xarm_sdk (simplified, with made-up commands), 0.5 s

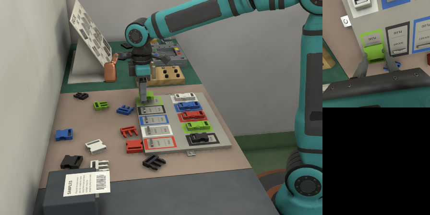R 557 -315 41, 0 0 -100, 9 100 0, 47. Camera 756 857 614, -20 -86 -47, -97 23 -1
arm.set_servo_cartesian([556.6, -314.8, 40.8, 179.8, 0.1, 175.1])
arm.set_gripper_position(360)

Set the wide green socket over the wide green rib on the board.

arm.set_servo_cartesian([555.9, -315.1, 31.6, 179.8, 0.1, 175.0])
arm.set_gripper_position(281)
